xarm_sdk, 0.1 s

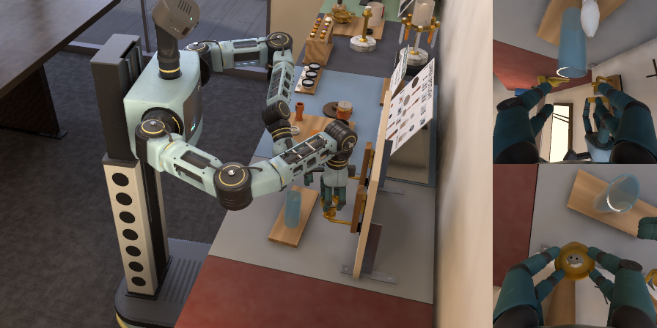R 558 -185 930, 0 0 -100, -21 98 0, 36, tips 20 -28 130, 19 24 130, -19 28 131, -19 -24 130. L 450 -124 929, 38 -72 -58, 88 48 -1, 65, tips 19 41 131, 19 -41 131, -19 -41 131, -19 40 131. Base. Camera 526 -1339 1950, -14 77 -62, 98 18 0
right.set_servo_cartesian([558.5, -185.2, 930.0, -179.9, -0.1, -168.1])
right.set_gripper_position(271)
right.move_thumb(19.5, -27.6, 130.0)
right.move_index(18.6, 24.3, 129.9)
right.move_middle(-18.6, 27.8, 130.7)
right.move_ring(-18.6, -23.7, 130.0)
left.set_servo_cartesian([450.2, -123.9, 928.9, -179.5, 54.3, 118.9])
left.set_gripper_position(497)
left.move_thumb(18.6, 40.6, 131.2)
left.move_index(18.6, -40.9, 131.0)
left.move_middle(-18.6, -41.2, 131.4)
left.move_ring(-18.6, 40.3, 131.4)
base.move(0.0, 0.0, 0.0)

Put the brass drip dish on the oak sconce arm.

right.set_servo_cartesian([558.5, -184.9, 930.9, -179.9, -0.1, -168.1])
right.set_gripper_position(159)
right.move_thumb(18.4, -3.0, 121.7)
right.move_index(20.6, -7.7, 114.9)
right.move_middle(-16.6, -10.2, 112.7)
right.move_ring(-16.6, 8.3, 115.0)
left.set_servo_cartesian([449.7, -133.3, 929.0, -179.5, 54.7, 119.0])
left.set_gripper_position(500)
left.move_thumb(18.6, 39.9, 130.3)
left.move_index(18.6, -41.1, 131.0)
left.move_middle(-18.6, -40.7, 131.5)
left.move_ring(-18.6, 40.0, 131.4)
